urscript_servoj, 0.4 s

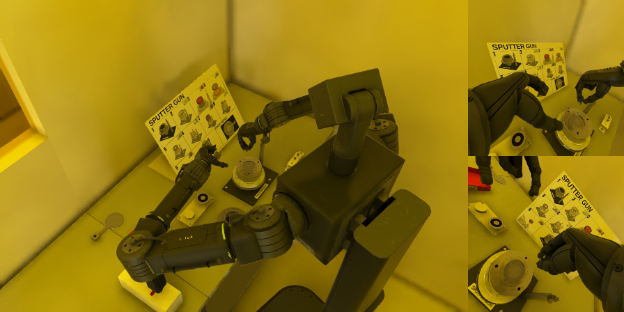R joints 69 49 -84 123 44 -66 55, 474 -102 187, -1 0 -100, 91 41 -1, 1, tips 13 31 104, 20 45 106, 5 44 106, -8 34 51, -18 33 46. L joints 64 54 -83 122 42 -30 95, 469 30 231, -9 -76 -64, -99 12 0, 65, tips 13 -1 105, 20 -78 106, 6 -78 105, -8 -34 56, -18 -33 50. Torso joints 847. Base. Camera -237 588 1249, 50 -44 -75, -66 -75 0
servoj([1.1963, 0.8609, -1.4587, 2.1452, 0.7638, -1.1512, 0.9638]) # right
rq_move(251) # right
set_thumb([0.013, 0.031, 0.104]) # right
set_index([0.020, 0.045, 0.106]) # right
set_middle([0.005, 0.044, 0.106]) # right
set_ring([-0.008, 0.034, 0.051]) # right
set_little([-0.018, 0.033, 0.046]) # right
servoj([1.1102, 0.9443, -1.4555, 2.1352, 0.7270, -0.5298, 1.6620]) # left
rq_move(51) # left
set_thumb([0.013, -0.001, 0.105]) # left
set_index([0.020, -0.078, 0.106]) # left
set_middle([0.006, -0.078, 0.105]) # left
set_ring([-0.008, -0.034, 0.056]) # left
set_little([-0.018, -0.033, 0.050]) # left
set_torso([0.847])
set_base([0.000, 0.000, 0.0000])

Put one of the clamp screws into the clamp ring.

servoj([1.1256, 0.7729, -1.4861, 2.0567, 0.6557, -1.1176, 0.9963]) # right
rq_move(254) # right
set_thumb([0.014, 0.036, 0.103]) # right
set_index([0.019, 0.043, 0.104]) # right
set_middle([0.005, 0.042, 0.105]) # right
servoj([1.1095, 0.9453, -1.4555, 2.1361, 0.7269, -0.5283, 1.6619]) # left
set_index([0.020, -0.077, 0.105]) # left
set_middle([0.006, -0.079, 0.105]) # left
set_ring([-0.008, -0.034, 0.055]) # left
set_base([0.000, 0.000, -0.0002])
